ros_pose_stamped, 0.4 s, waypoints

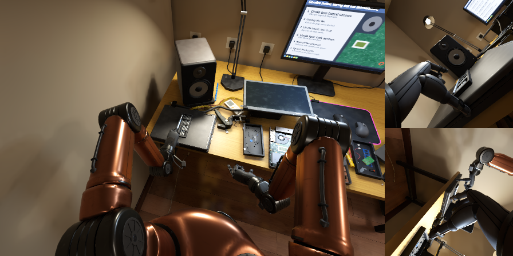R 432 -86 60, 81 4 -58, -5 100 0, 61, tips 12 -11 103, 13 89 104, 5 36 62, -8 34 55. L 529 228 63, 75 2 -67, -67 -1 -75, 67, tips 12 17 101, 13 -88 104, 5 -36 62, -9 -34 55. Camera 49 21 836, 56 16 -81, 28 -96 0
right_pose: {position: {x: 0.4320, y: -0.0862, z: 0.0601}, orientation: {x: -0.024, y: 0.888, z: 0.012, w: 0.458}}
right_gripper: {position: 0.0605}
right_thumb: {thumb_x: 0.0123, thumb_y: -0.0106, thumb_z: 0.1032}
right_index: {index_x: 0.0128, index_y: 0.0888, index_z: 0.1039}
right_middle: {middle_x: 0.0050, middle_y: 0.0363, middle_z: 0.0623}
right_ring: {ring_x: -0.0084, ring_y: 0.0340, ring_z: 0.0552}
left_pose: {position: {x: 0.5293, y: 0.2276, z: 0.0631}, orientation: {x: -0.652, y: 0.639, z: -0.286, w: 0.292}}
left_gripper: {position: 0.0668}
left_thumb: {thumb_x: 0.0124, thumb_y: 0.0174, thumb_z: 0.1005}
left_index: {index_x: 0.0132, index_y: -0.0876, index_z: 0.1044}
left_middle: {middle_x: 0.0053, middle_y: -0.0365, middle_z: 0.0620}
left_ring: {ring_x: -0.0086, ring_y: -0.0341, ring_z: 0.0549}

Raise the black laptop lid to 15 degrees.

right_pose: {position: {x: 0.4327, y: -0.0864, z: 0.0597}, orientation: {x: -0.024, y: 0.889, z: 0.012, w: 0.458}}
right_gripper: {position: 0.0609}
right_thumb: {thumb_x: 0.0124, thumb_y: -0.0110, thumb_z: 0.1027}
right_index: {index_x: 0.0128, index_y: 0.0892, index_z: 0.1037}
right_middle: {middle_x: 0.0050, middle_y: 0.0364, middle_z: 0.0619}
right_ring: {ring_x: -0.0084, ring_y: 0.0340, ring_z: 0.0553}
left_pose: {position: {x: 0.5368, y: 0.2277, z: 0.0762}, orientation: {x: -0.648, y: 0.635, z: -0.294, w: 0.301}}
left_gripper: {position: 0.0505}
left_thumb: {thumb_x: 0.0144, thumb_y: -0.0168, thumb_z: 0.1076}
left_index: {index_x: 0.0132, index_y: -0.0892, index_z: 0.1044}
left_middle: {middle_x: 0.0054, middle_y: -0.0368, middle_z: 0.0616}
left_ring: {ring_x: -0.0086, ring_y: -0.0341, ring_z: 0.0550}
